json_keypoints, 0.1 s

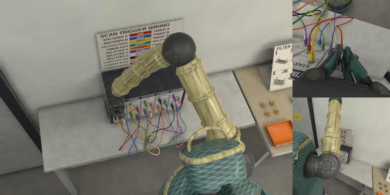R 653 -75 207, 0 -1 -100, 47 88 -1, 11. Base. Camera 11 340 1729, 36 -34 -87, -65 -76 3
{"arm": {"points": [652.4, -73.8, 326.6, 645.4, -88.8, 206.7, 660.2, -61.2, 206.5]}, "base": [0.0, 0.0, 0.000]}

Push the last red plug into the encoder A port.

{"arm": {"points": [653.6, -74.9, 326.4, 650.6, -85.8, 206.5, 660.4, -67.8, 206.4]}, "base": [0.1, 0.0, 0.000]}
